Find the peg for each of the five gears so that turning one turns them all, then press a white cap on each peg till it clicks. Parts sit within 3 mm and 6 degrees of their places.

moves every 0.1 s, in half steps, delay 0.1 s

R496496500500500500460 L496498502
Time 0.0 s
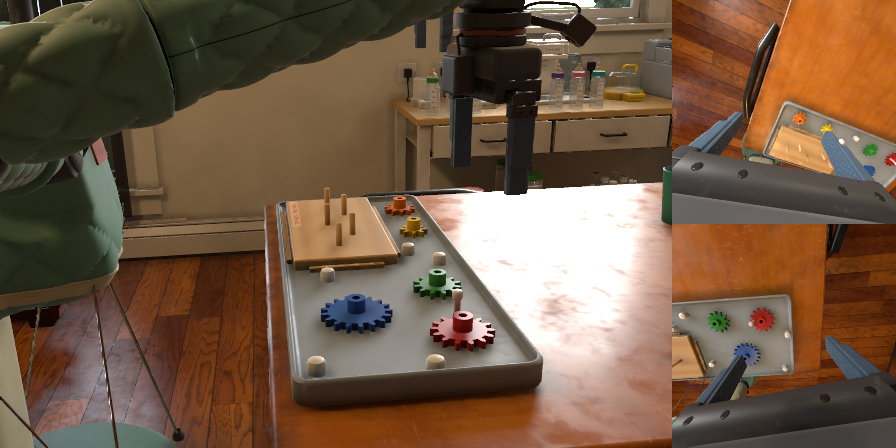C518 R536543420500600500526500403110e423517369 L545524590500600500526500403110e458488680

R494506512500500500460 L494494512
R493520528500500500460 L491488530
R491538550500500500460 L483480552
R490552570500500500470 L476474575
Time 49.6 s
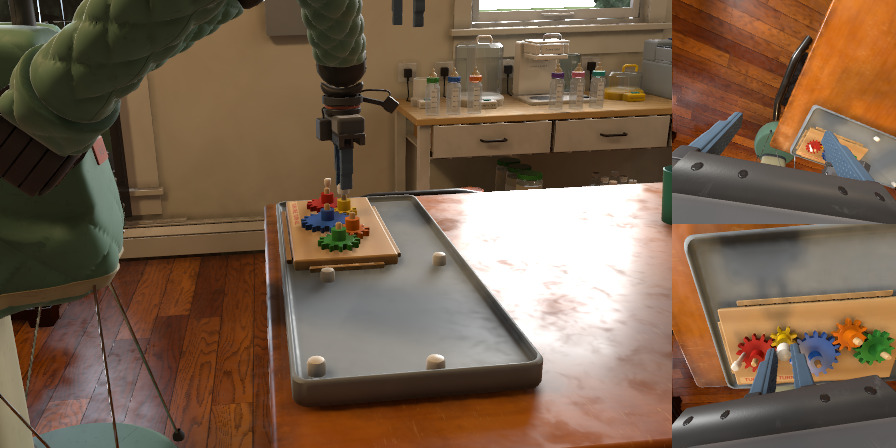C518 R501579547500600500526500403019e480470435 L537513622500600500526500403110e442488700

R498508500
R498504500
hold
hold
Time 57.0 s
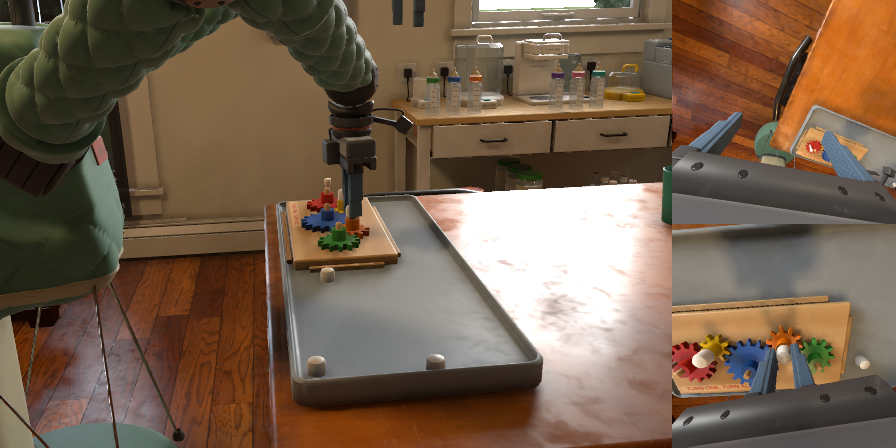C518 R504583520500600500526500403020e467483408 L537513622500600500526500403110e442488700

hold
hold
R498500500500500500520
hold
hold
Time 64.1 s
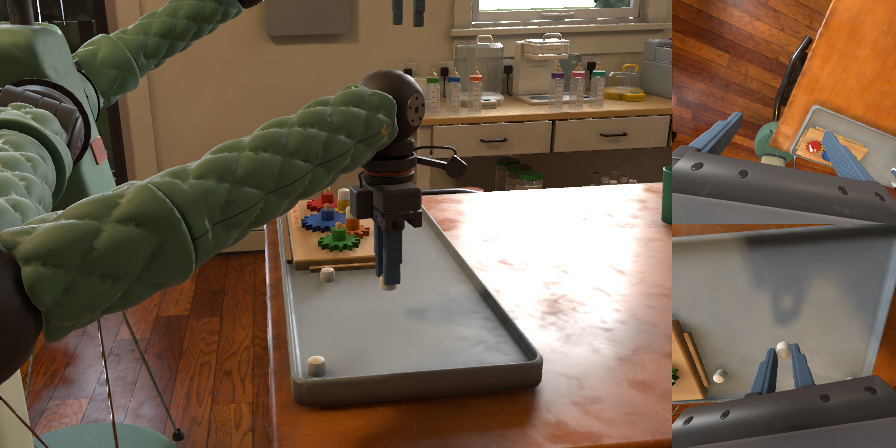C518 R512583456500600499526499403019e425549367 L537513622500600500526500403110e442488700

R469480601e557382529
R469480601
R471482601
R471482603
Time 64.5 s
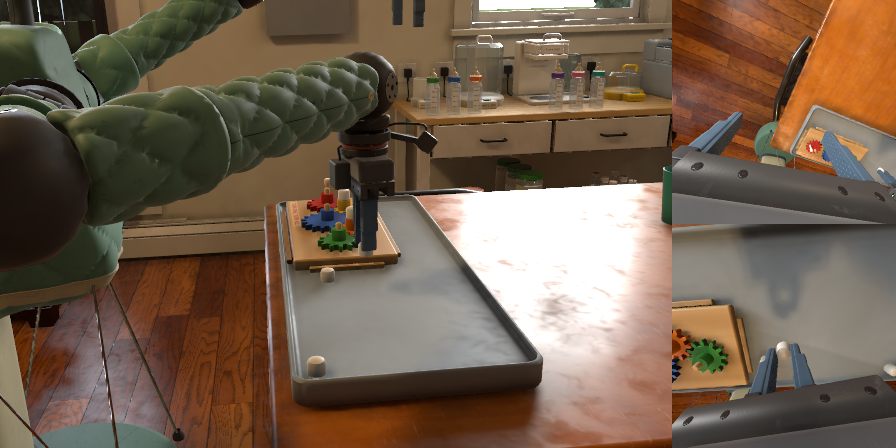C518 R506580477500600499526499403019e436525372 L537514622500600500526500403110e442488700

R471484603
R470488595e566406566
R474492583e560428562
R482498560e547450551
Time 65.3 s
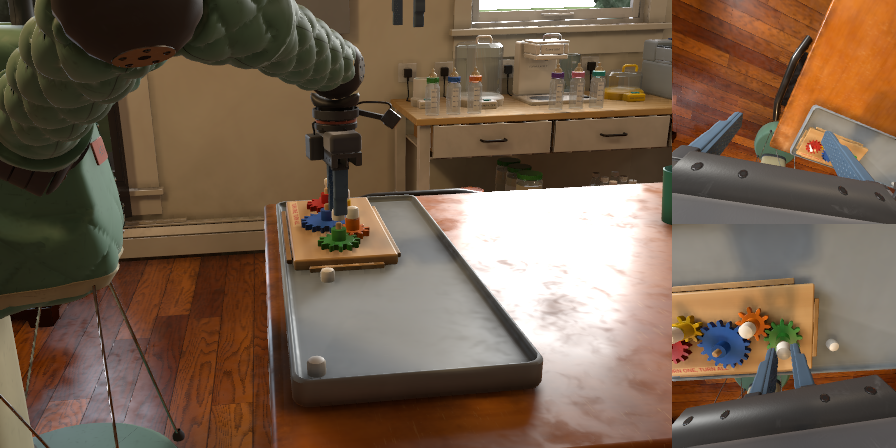C518 R498578507500600500526500403019e455494392 L537514622500600500526500403110e442488700

hold
R498500502
R498506502
R498508502
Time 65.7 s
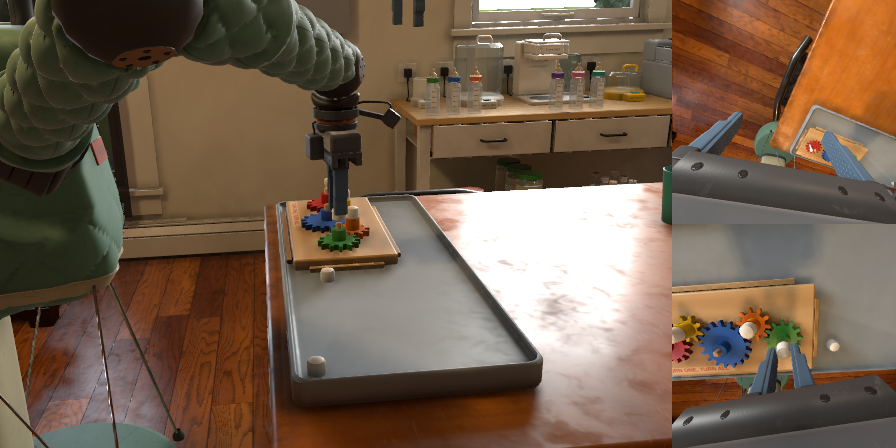C518 R498578507500600500526500403019e455494392 L537513622500600500526500403110e442488700

R498510500
R498510500
R496510500
hold
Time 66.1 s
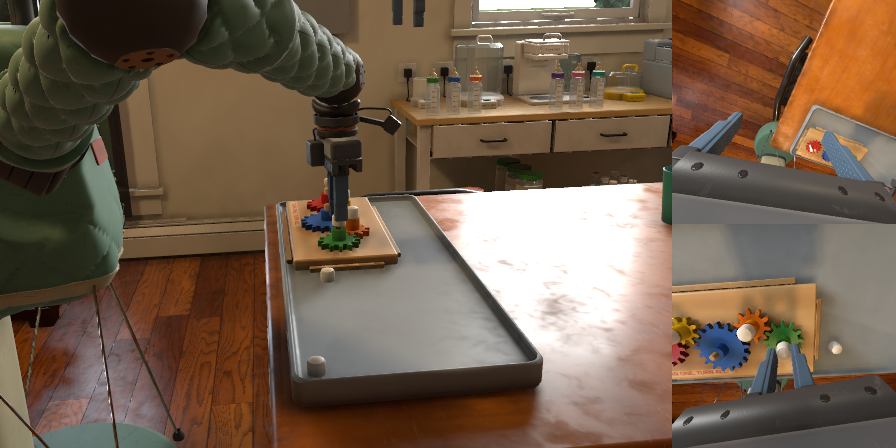C518 R498581507500600500526500404019e456495392 L537513622500600500526500403110e442488700

hold
hold
R498498502500500500521
hold
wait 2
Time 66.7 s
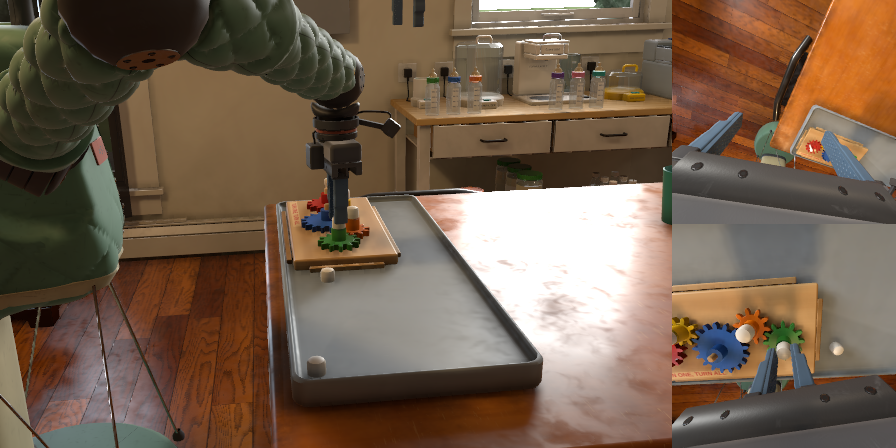C518 R498581507500600500526500404020e456495392 L537513622500600500526500403110e442488700

hold
hold
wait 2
R498476490
R495456474
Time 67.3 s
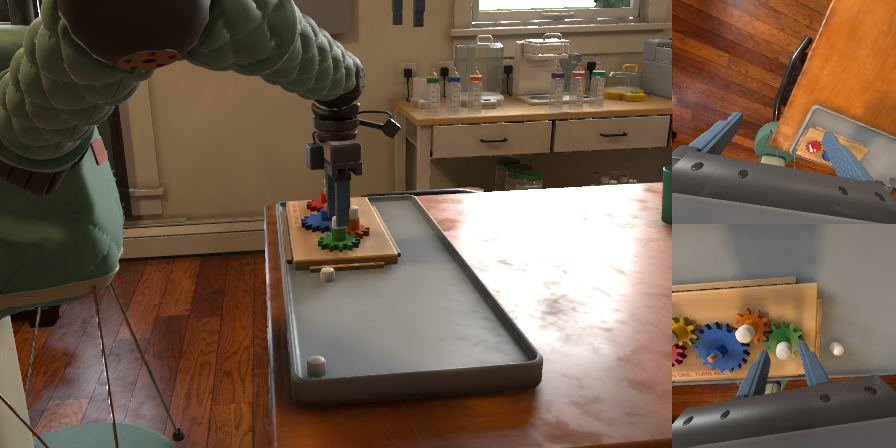C518 R498581507500600500526500404040e456495392 L537513622500600500526500403110e442488700

R493452442
R490464412e434586428
R489480398e430618424
R491494396e432630436
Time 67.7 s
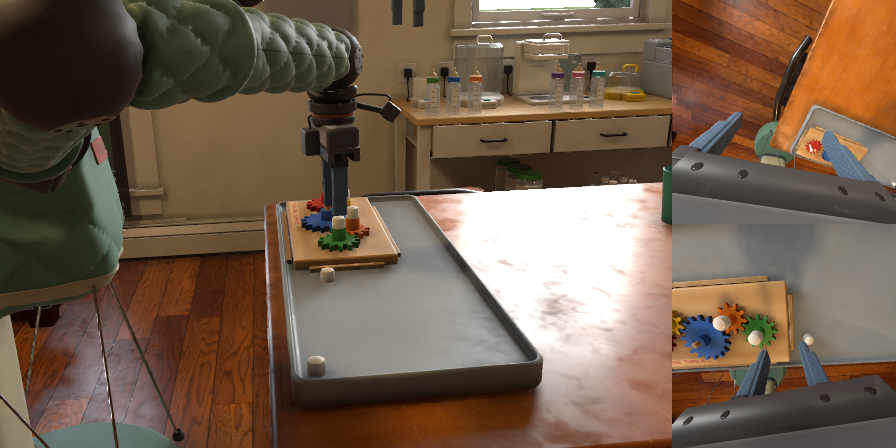C518 R497573493500600501526501404040e445505381 L537513622500600500526500403110e442488700

R491504400e435644446
R490508404
R489510402
R489514398e436648484
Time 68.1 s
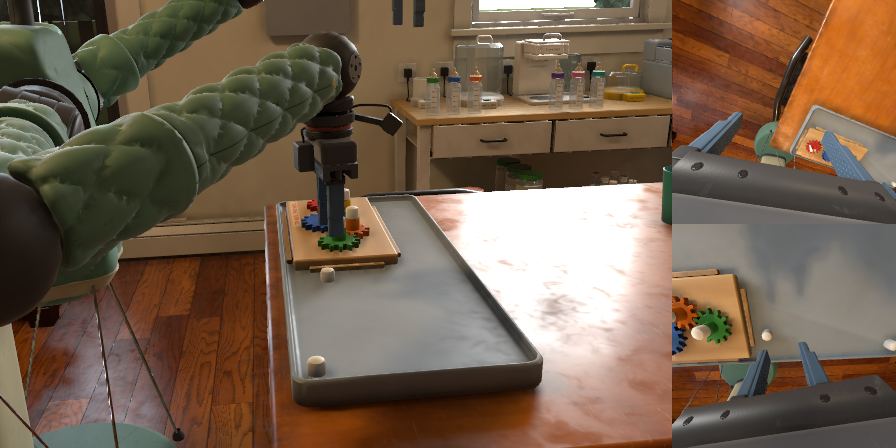C518 R495574472500600501526501404040e429539368 L537513622500600500526500403110e442488700

R489520392e430640494
R489522388e428628502
R491522392e430604506
R491524400e430558500
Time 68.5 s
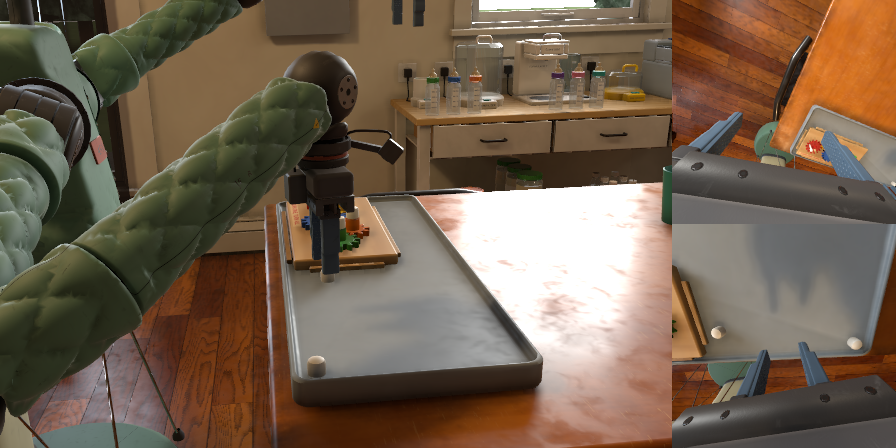C518 R493579449500600501526501404040e414572367 L537513622500600500526500403110e442488701

R492522404e426526494
R489526402e426516496
R492526404e428512496
R492526422e442500495
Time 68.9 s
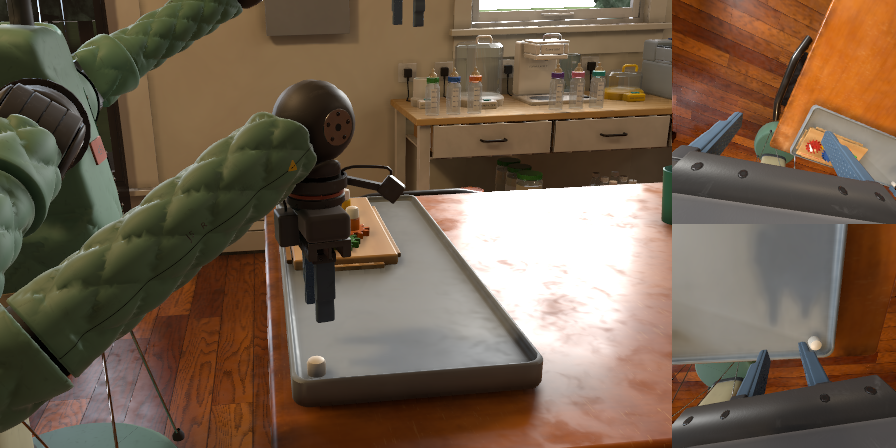C518 R491585429500600501526501404040e397583367 L537513622500600500526500403110e442488700

R495520444e458486493
R497510474e482484494
R498500490e496488496
hold
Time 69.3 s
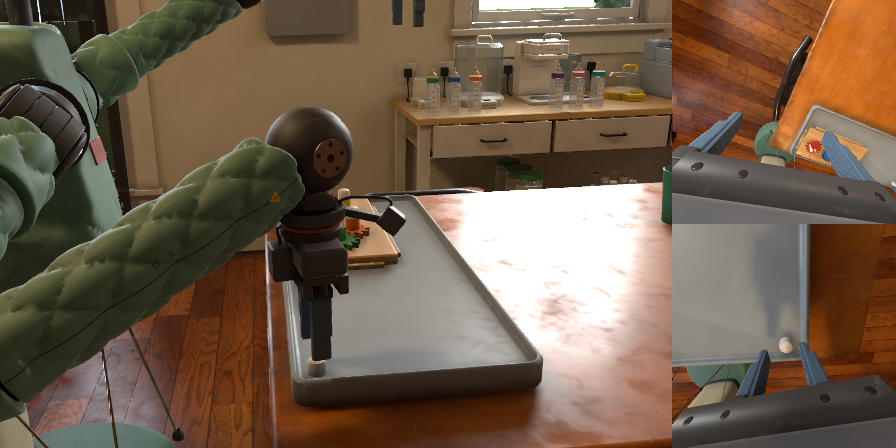C518 R491589418500600500526501404040e387583367 L537513622500600500526500403110e442489700

R498496502
hold
hold
R498504500
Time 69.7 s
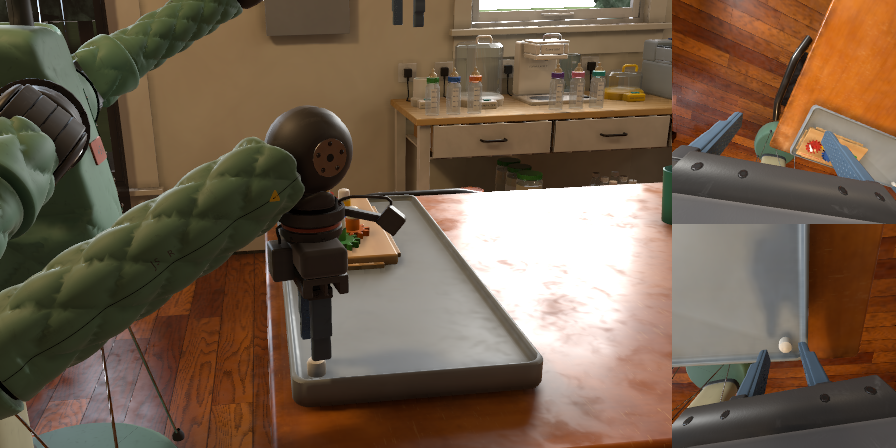C518 R491589418500600500526500403040e387582366 L537513622500600500526500403110e442489700

R498510498
R498514498
R498514500
R498512502
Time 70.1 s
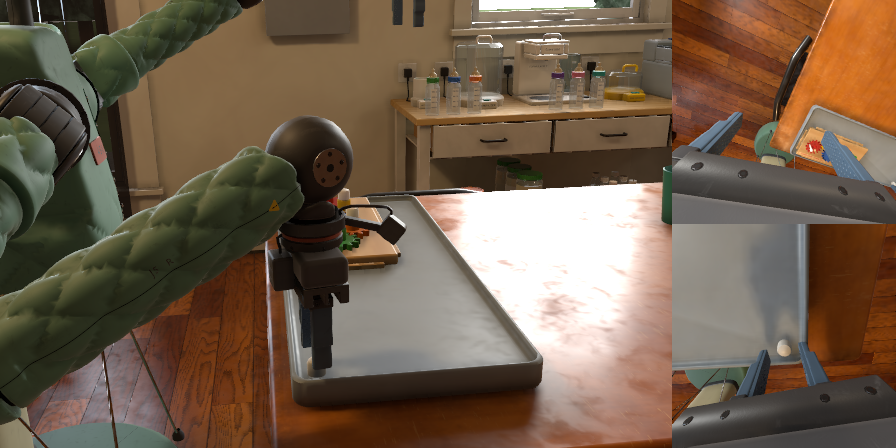C518 R491592418500600500526500404040e386583367 L537513622500600500526500403110e442489700

R498506502
R498500502
hold
R496498500500500500460
hold
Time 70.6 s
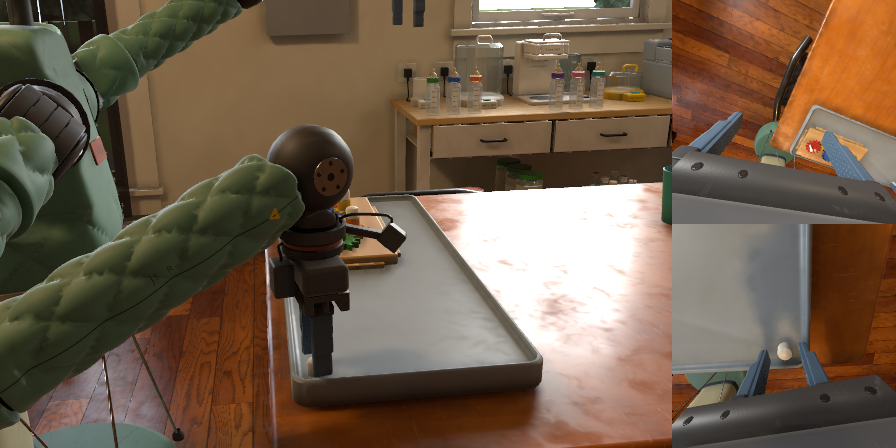C518 R491593418500600500526500404040e385584367 L537513622500600500526500403110e442489700

R498496502
hold
hold
hold
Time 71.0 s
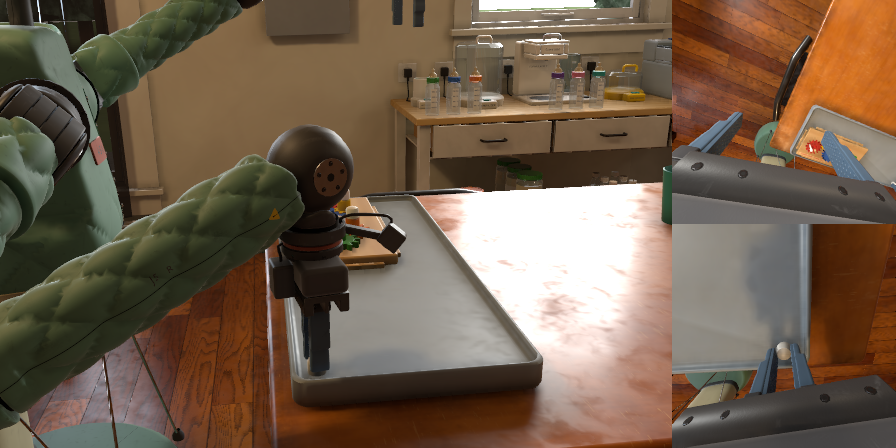C518 R491593418500600500526500404019e385584367 L537513622500600500526500403110e442489700

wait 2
R498480512
R499462530
R500456560
R500456584
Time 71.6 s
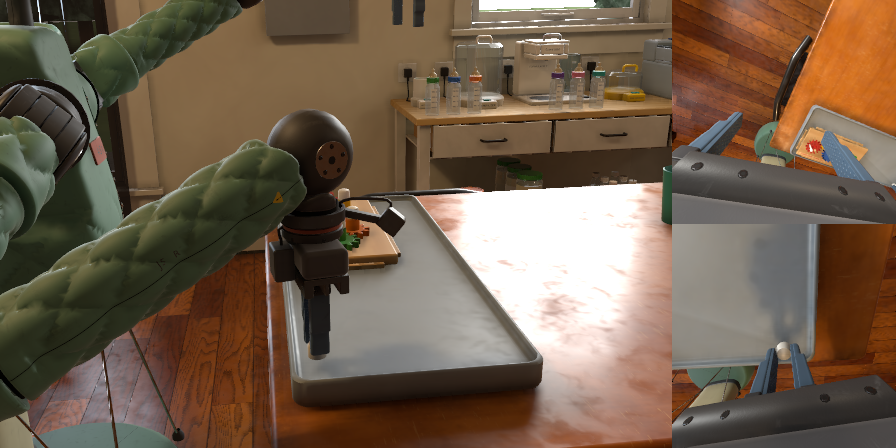C518 R491589422500600500526500403019e388582366 L537513622500600500526500403110e442489700

R499460600e570438490
R499466602e572428492
R499472606
R499476606
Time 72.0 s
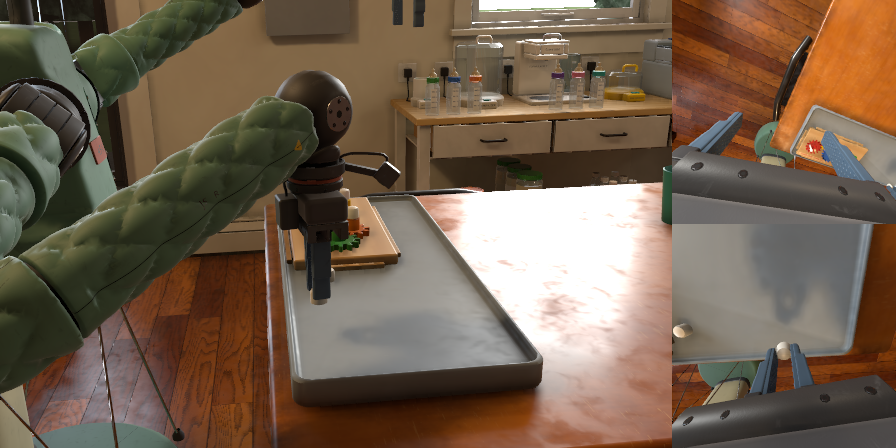C518 R491582443500600499526500403019e401571365 L537513622500600500526500403110e442488700

R501480606
R501480608
R501480608
R499482608
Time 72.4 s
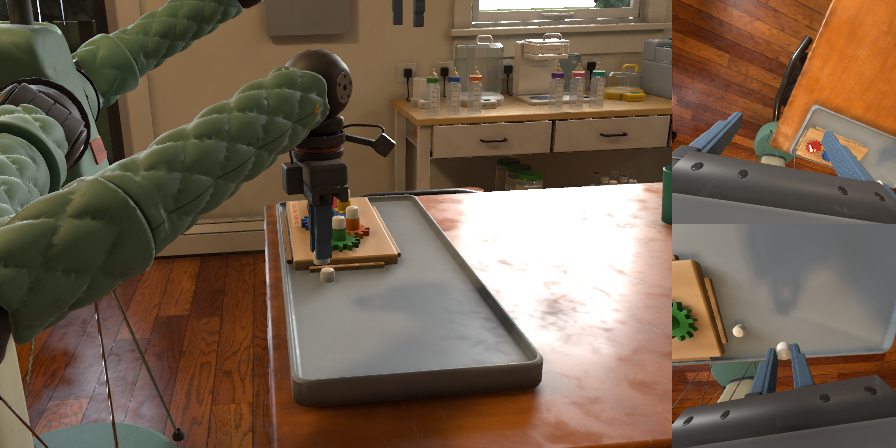C518 R492578465500600499526499403019e418553365 L537514622500600500526500403110e442488700

R499484610
R499488606e595392546
R501488606e597398556
R501490608e600400567
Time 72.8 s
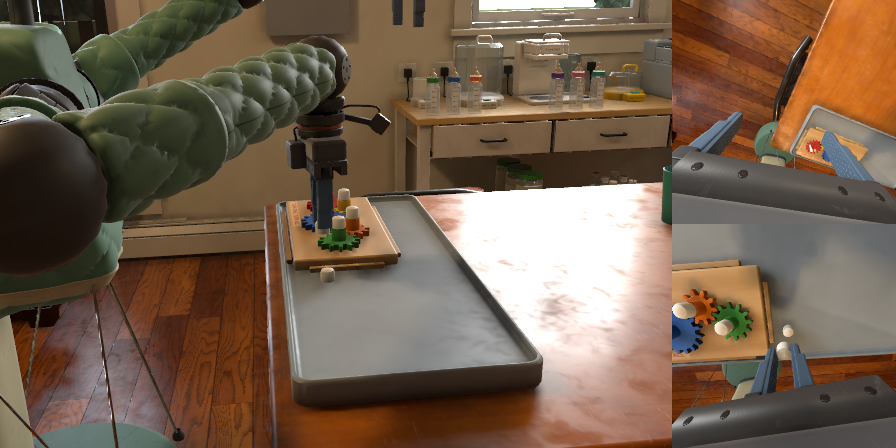C518 R492576488500600499526499403019e438530372 L537514622500600500526500403110e442488700

R501490608e598402575
R501492610e598408585
R501494608e592418590
R499498608e591426600
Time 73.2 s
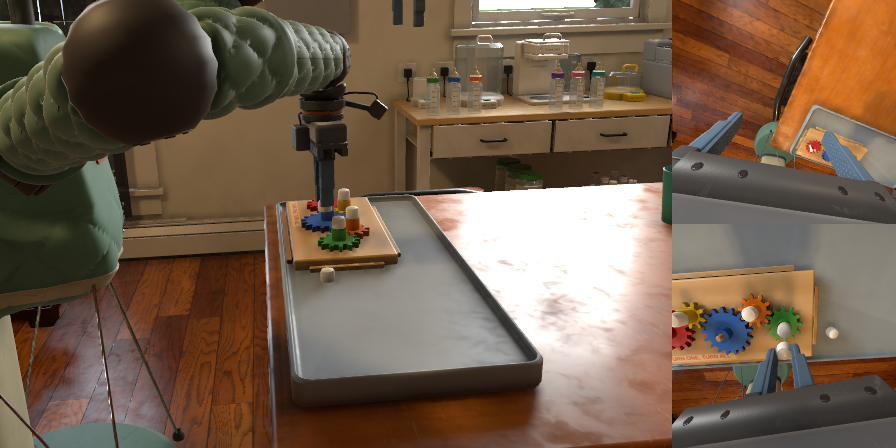C518 R493574510500600499526500403019e458509387 L537513622500600500526500403110e442488700

R501502602e583438598
R500506588e566440592
R500510564e544444575
R499512540e529462555
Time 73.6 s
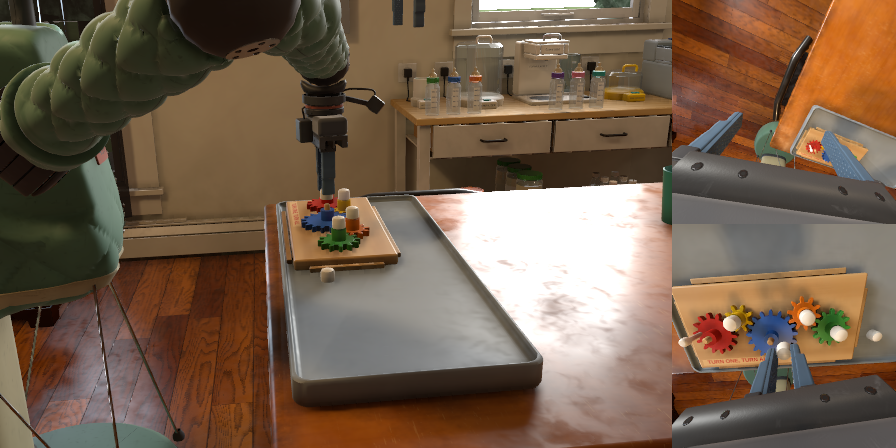C518 R493576530499600500526500404019e473494407 L537514622500600500526500403110e442488700

R498508518e517488528
Re510502512
hold
hold
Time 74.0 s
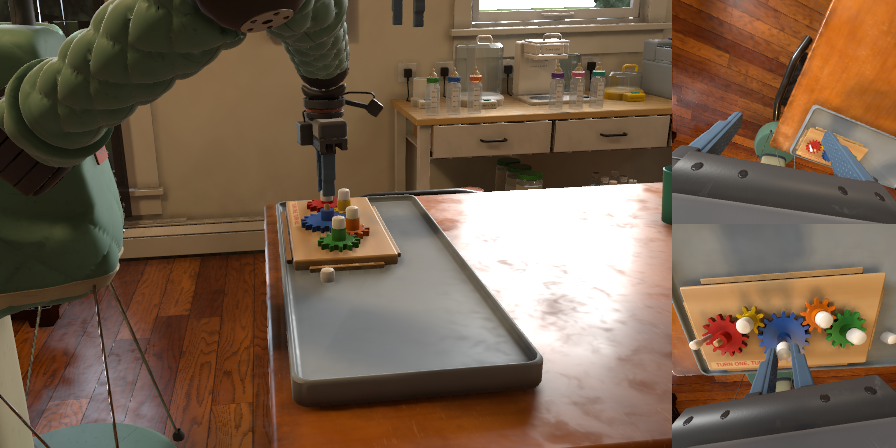C518 R493578533500600500526500404019e476489413 L537513622500600500526500403110e442488700

R498500502
R498504502
R498508502
R498510502
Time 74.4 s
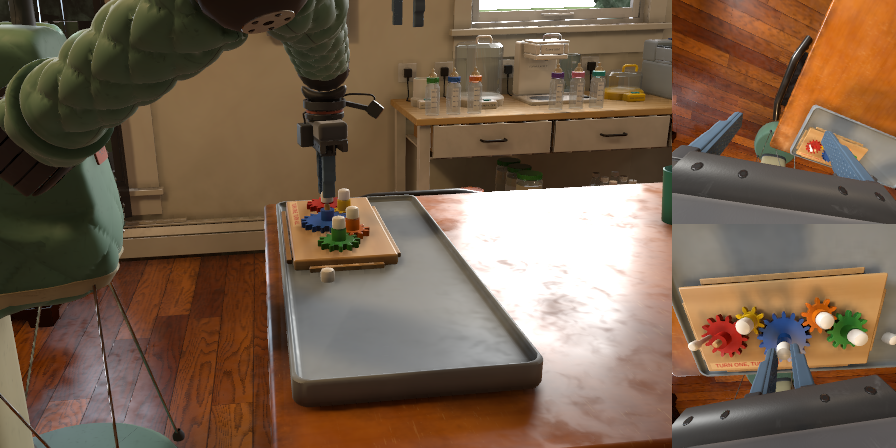C518 R493579533500600500526500404019e477489413 L537513622500600500526500403110e442488700

R498512502
R496510500
hold
R498500502
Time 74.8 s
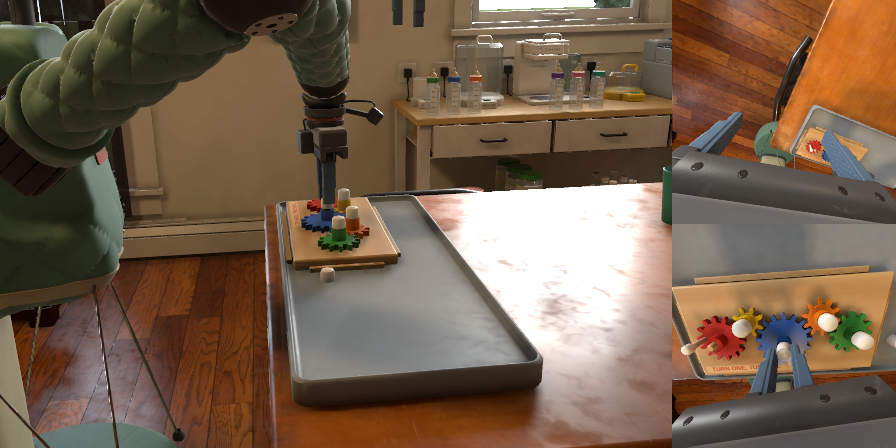C518 R493581533500600500526500404019e478490414 L537513622500600500526500403110e442488700

R498498502
hold
R498498500500500498521
hold
hold
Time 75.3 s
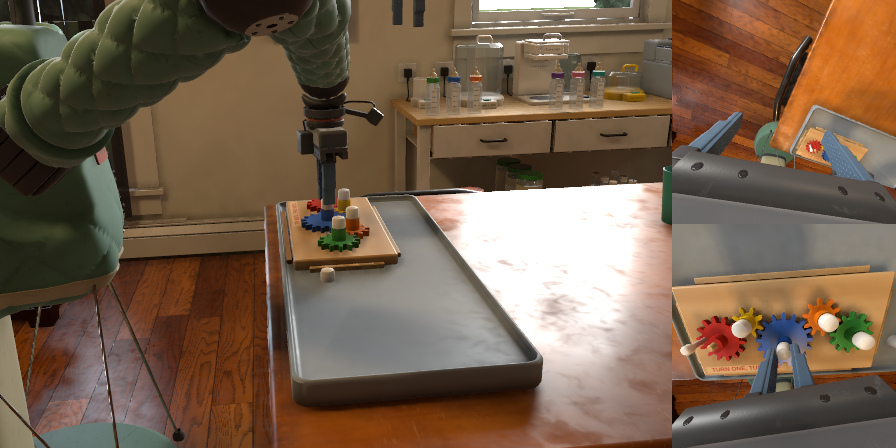C518 R493581533500600500526500404019e478490414 L537513622500600500526500403110e442488700

hold
hold
hold
R498476490
R497456472e477508471
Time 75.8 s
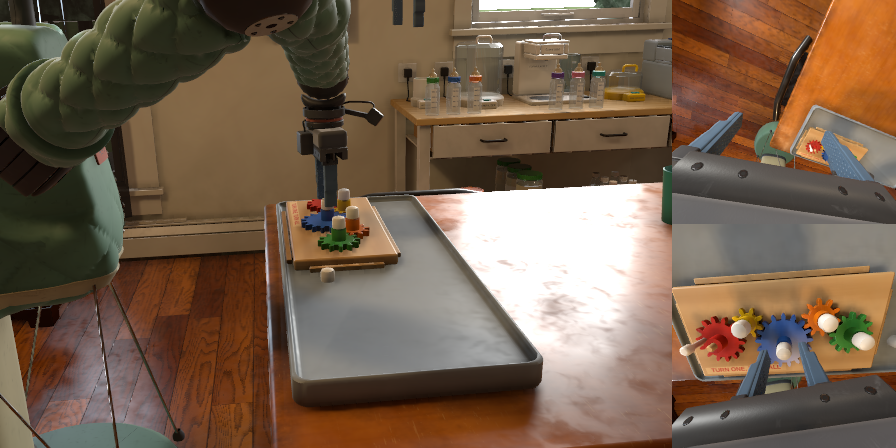C518 R493582533500600500526500404040e478490414 L537513622500600500526500403110e442488700

R498454440e454528437
R500468408e436552412
R499484390e423568402
R499500388e424582408
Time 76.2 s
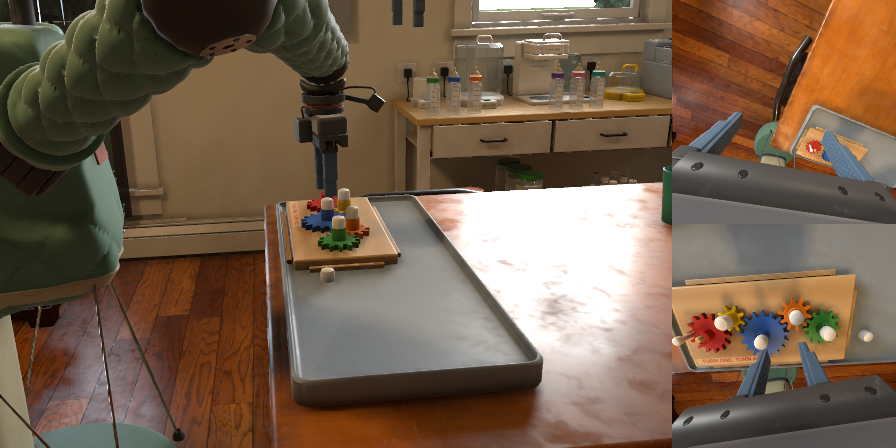C518 R493574521501600500526500404040e466495400 L537514622500600500526500403110e442488700

R501514388e422596412
R501526394e426602426
R501540400e426604434
R500550410e433602448
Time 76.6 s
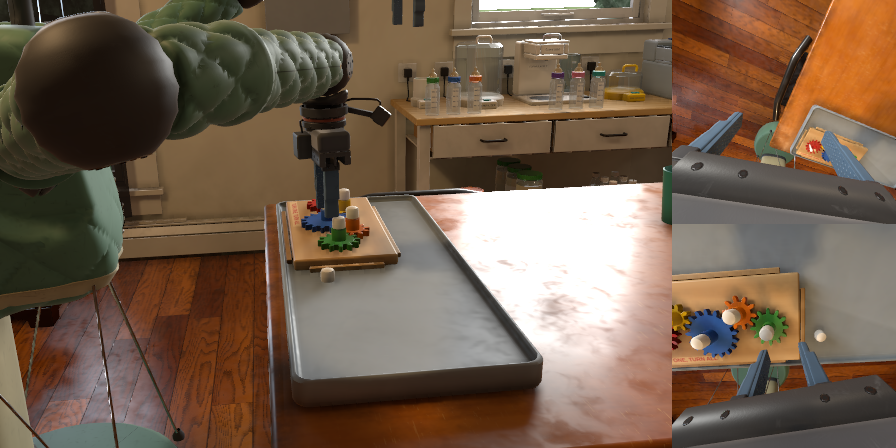C518 R494577498500600501526501404040e448516380 L537513622500600500526500403110e442488700

R498552438
R499544468
R500524490
R498508498498500500500
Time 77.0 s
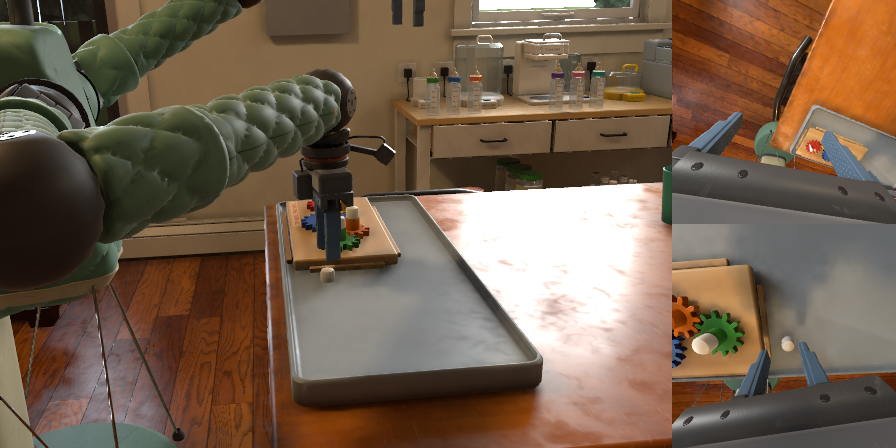C518 R494587484500600501526501404040e437533372 L537513622500600500526500403110e442488700

hold
hold
R496502500
R496510498
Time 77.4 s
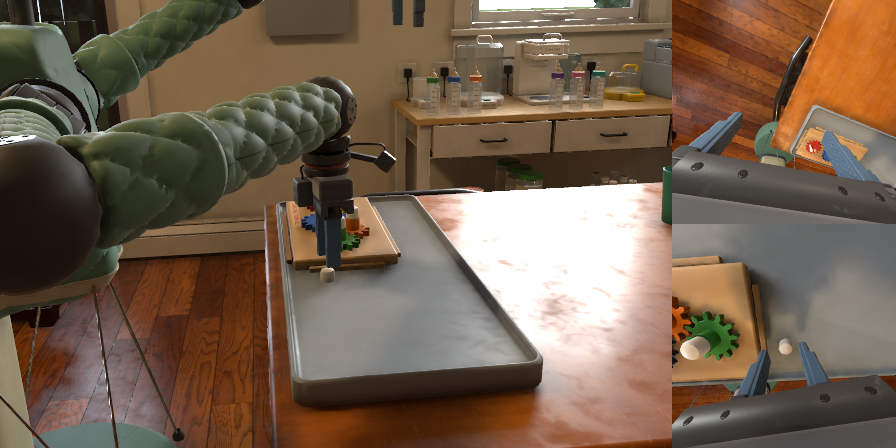C518 R494589484500600500526500404040e436533371 L537514622500600500526500403110e442488700

R496514498
R496514500
R498512502
R498508502
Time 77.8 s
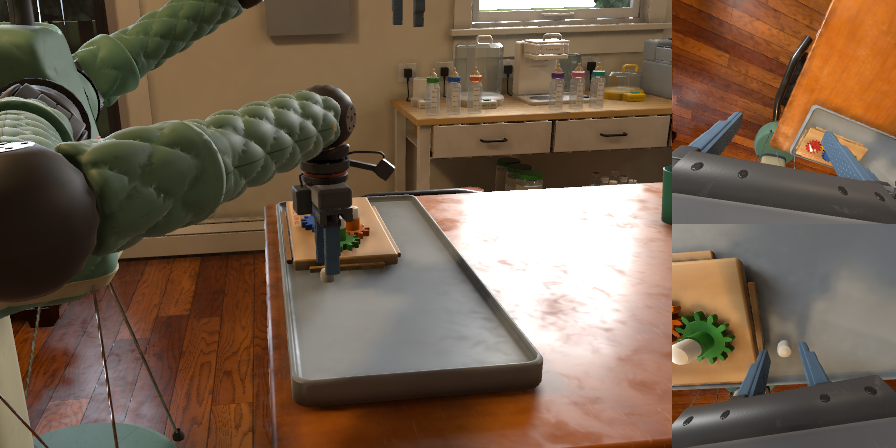C518 R494592483500600500526500404040e436534371 L537513622500600500526500403110e442488700

hold
hold
R498496500500500500460
hold
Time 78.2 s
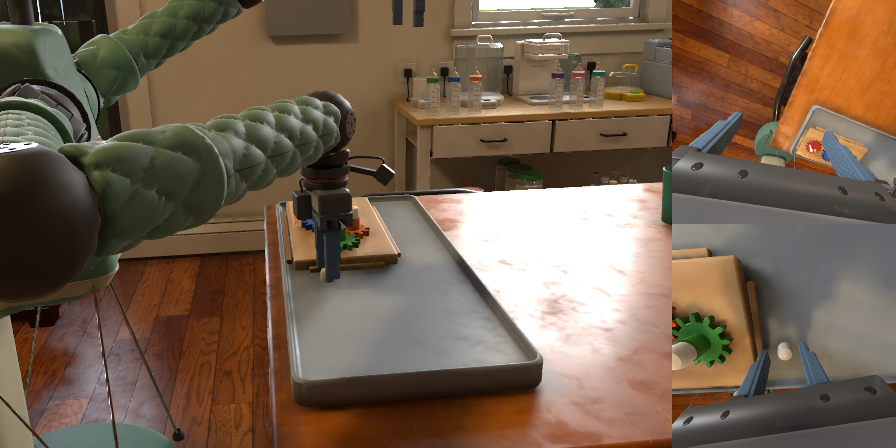C518 R494593483500600500526500404040e436534371 L537513622500600500526500403110e442488700

hold
hold
hold
hold
R498474502
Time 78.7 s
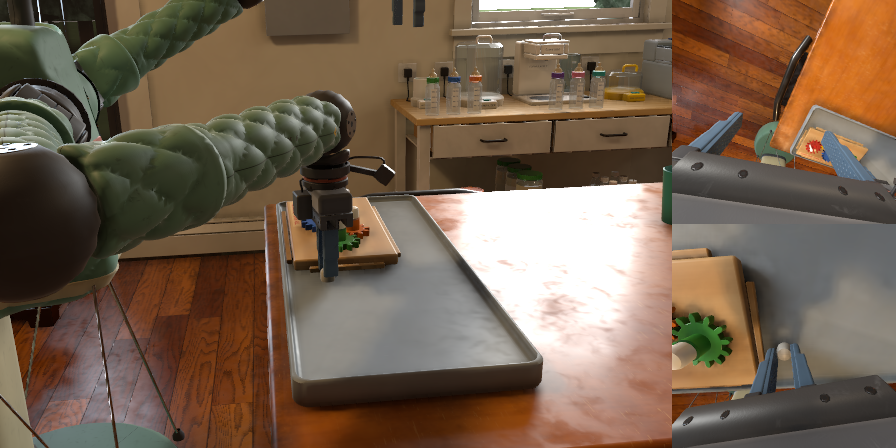C518 R494593483500600500526500404019e436534371 L537513622500600500526500403110e442488700

R498450504
R499428522500494500500
R497422544500486500500
R498432572500478500500e567406546
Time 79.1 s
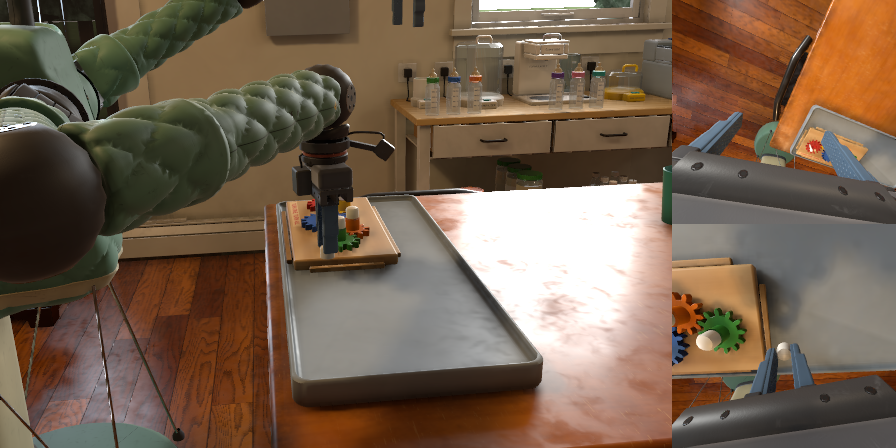C518 R494583486500600500529500404019e437531372 L537513622500600500526500403110e442488700

R496450594500474500500e584396564
R497466606500470500500e592394580
R497478606500468500500e588402586
R495486606500468500500e588416594
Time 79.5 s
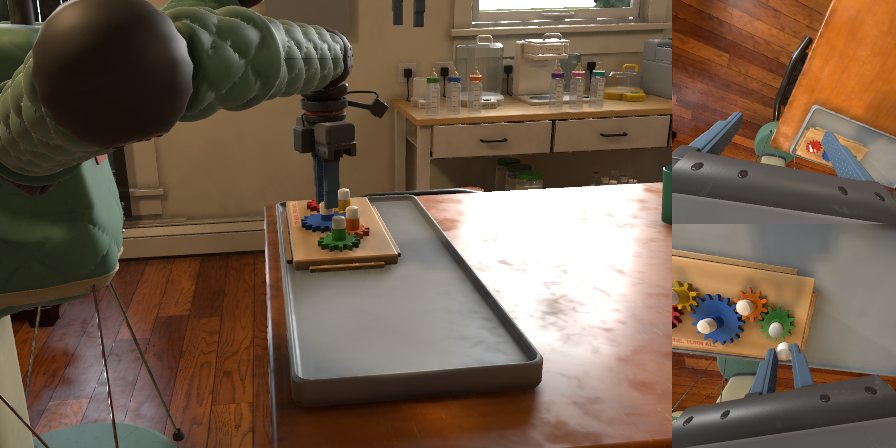C518 R494573506500600499548499412019e453509385 L537514622500600500526500403110e442488700

R495492612502466500500e589424604
R497496610502468500500e585438606
R497500612502468500500e583446612
R497504612502466500500e581458614
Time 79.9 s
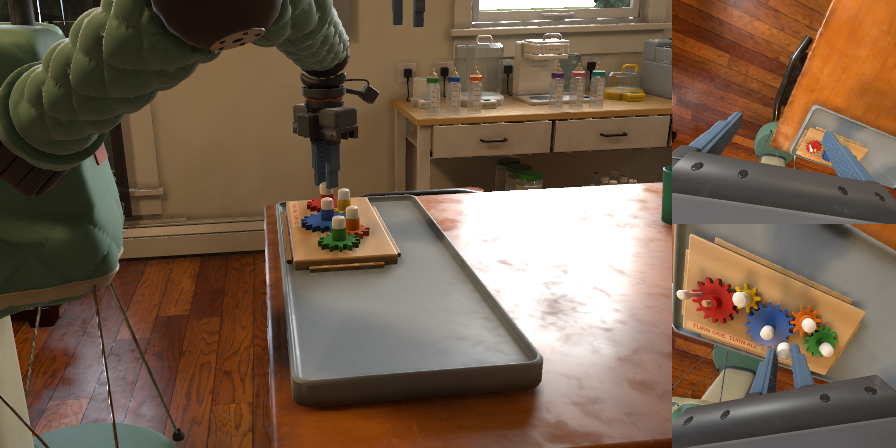C518 R493572529500600499567500426019e470492405 L537513622500600500526500403110e442488700

R497508610502466500500e575470614
R497510598500470500500e567480606
R496512586502476500500e556490595
R498514566502482498500e546500573
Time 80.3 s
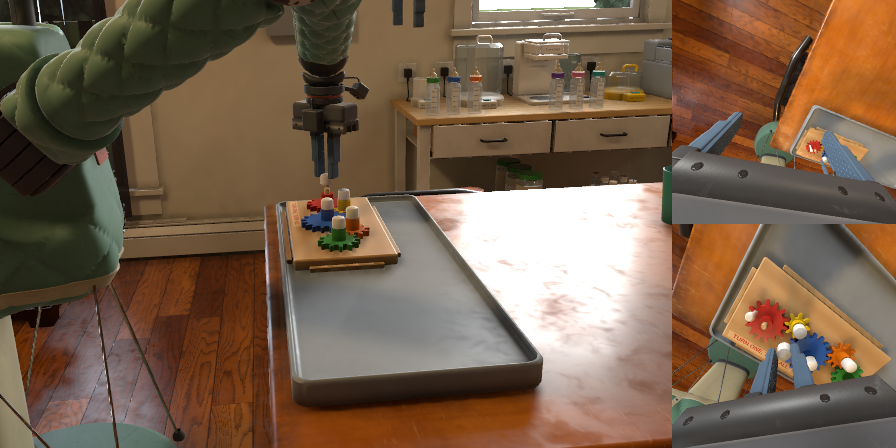C518 R493575551500600499583500444019e485484428 L537514622500600500526500403110e442488700

R497514542502488498500
R497510520500492500500
hold
hold
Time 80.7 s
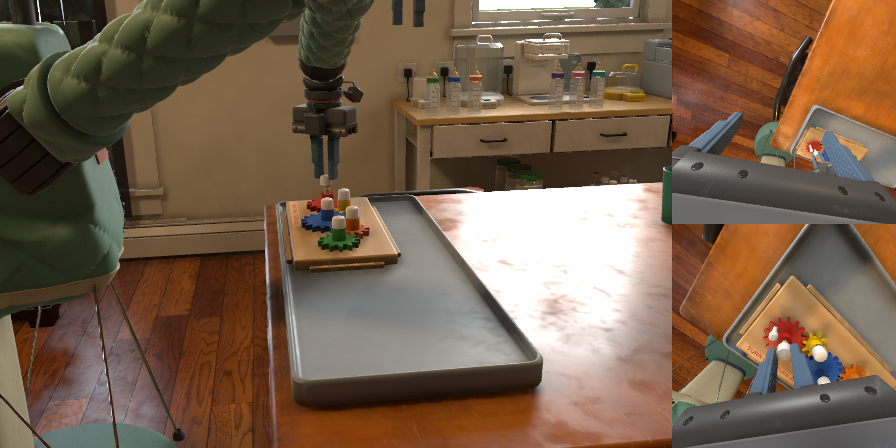C518 R493578559500600500587500451019e492483439 L537514622500600500526500403110e442488700

hold
hold
R500500500
R500504502
R500508502
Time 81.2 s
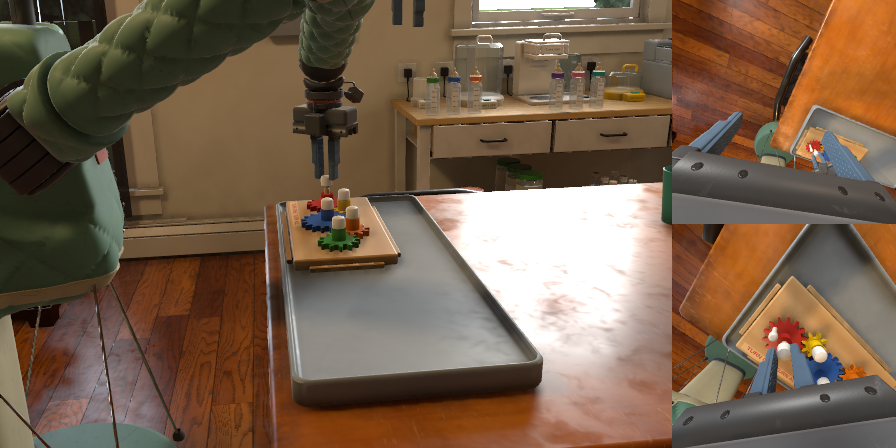C518 R493578559500600500587500451019e492483440 L537513622500600500526500403110e442488700

R498512500
R498512500
R498510500
hold
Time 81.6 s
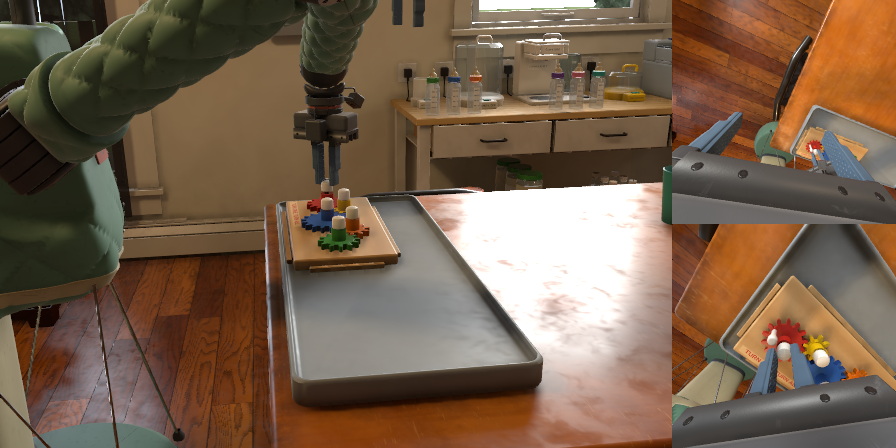C518 R493581559500600500587500451019e493484440 L537513622500600500526500403110e442488700

hold
hold
R498498500500500500521
hold
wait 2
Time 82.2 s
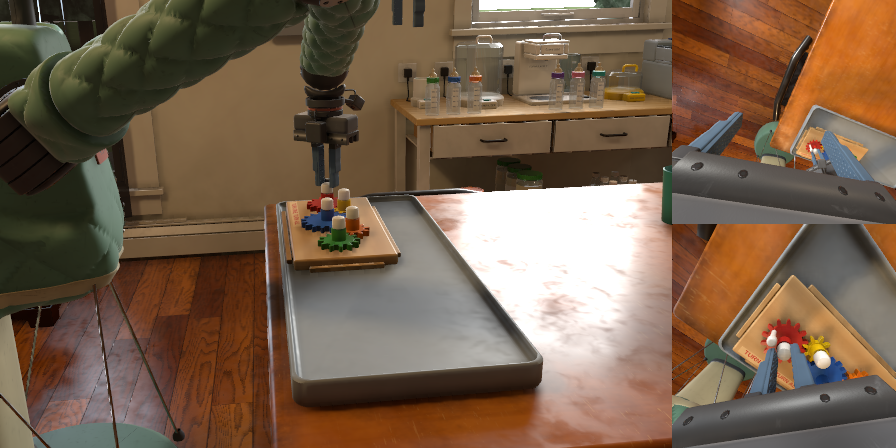C518 R493581559500600500587500451024e493484440 L537513622500600500526500403110e442488700

hold
hold
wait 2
R498490502
R498484502
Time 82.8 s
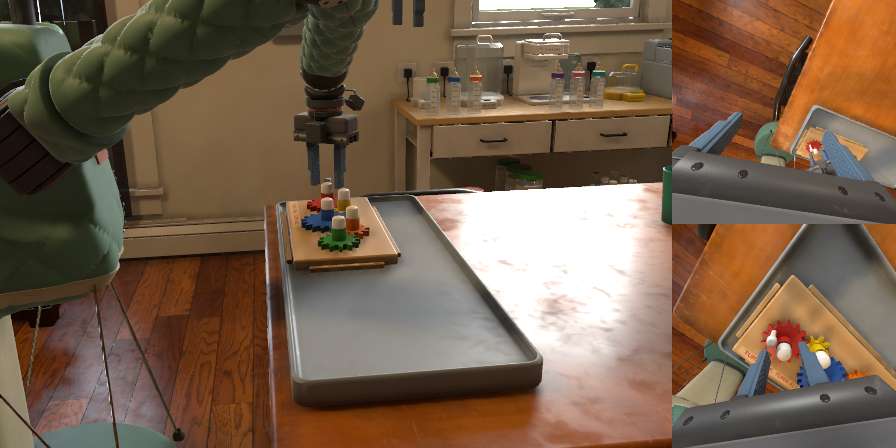C518 R493581559500600500587500451040e493484440 L537513622500600500526500403110e442488700

R498482500
R498484500
R498488500
hold
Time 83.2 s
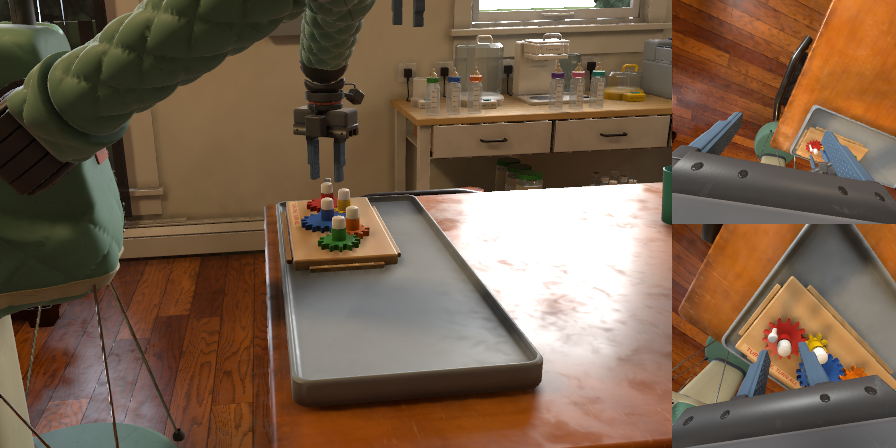C518 R493578559500600500587500451040e492483440 L537513622500600500526500403110e442488700

hold
R498498500500500498460
hold
hold
hold
